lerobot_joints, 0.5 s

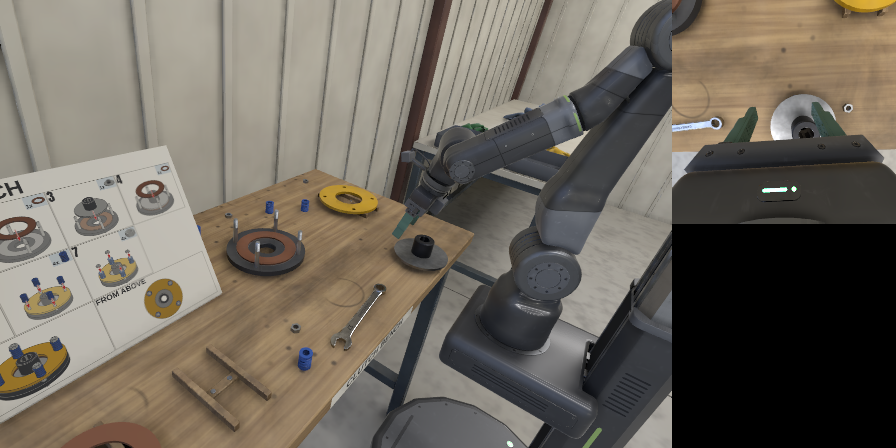R joints -20 2 127 -9 34 -157, 358 17 92, 31 2 -95, 6 -100 0, 78. Torso joints 411. Base. Camera 71 816 536, 45 -75 -49, -81 -57 13
{"j1.pos": -19.6, "j2.pos": 2.1, "j3.pos": 127.0, "j4.pos": -8.9, "j5.pos": 33.8, "j6.pos": -156.9, "grip.pos": 71, "t1.pos": 410.8, "forward.pos": 0.0, "left.pos": 0.0, "turn_left.pos": 0.0}

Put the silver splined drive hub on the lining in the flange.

{"j1.pos": -16.7, "j2.pos": -1.2, "j3.pos": 129.5, "j4.pos": -7.2, "j5.pos": 34.3, "j6.pos": -161.1, "grip.pos": 71, "t1.pos": 410.8, "forward.pos": 0.1, "left.pos": 0.0, "turn_left.pos": 0.0}
